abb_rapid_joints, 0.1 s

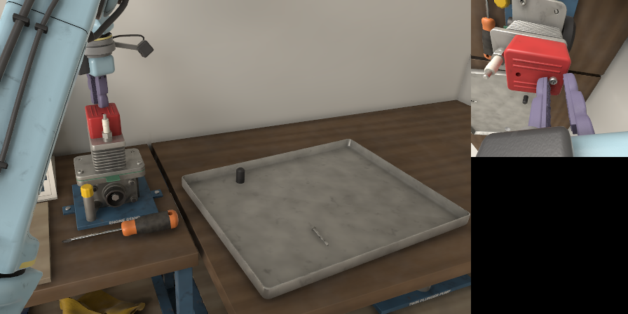R joints 43 38 40 80 -49 84 -139, 591 -195 207, 0 0 -100, 92 40 0, 15. Torso joints 480. Base. Camera -201 -146 507, 81 -33 -48, -36 -93 3
MoveAbsJ [43.4,37.7,39.7,80.4,-48.9,83.6,-138.9], vmax, fine, tool0;
g_MoveTo 15.5;
Set_torso [479.6];
Set_base [0.0,0.0,0.0];

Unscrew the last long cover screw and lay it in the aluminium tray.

MoveAbsJ [41.2,36.6,35.3,81.1,-44.9,82.0,-118.4], vmax, fine, tool0;
